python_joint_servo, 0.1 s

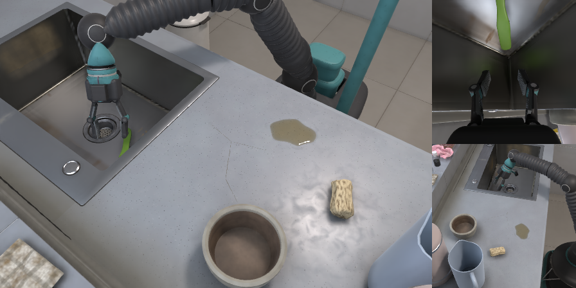R joints 29 26 71 29 72 -72, 682 -220 748, 40 30 -86, -61 80 0, 56. Torso joints 134. Camera 950 299 1396, -48 -36 -80, -59 81 0
arm.servo_j([0.503, 0.449, 1.233, 0.505, 1.264, -1.262])
arm.gripper.move(0.056)
torso.move(0.134)

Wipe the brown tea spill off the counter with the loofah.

arm.servo_j([0.494, 0.445, 1.093, 0.472, 1.372, -1.161])
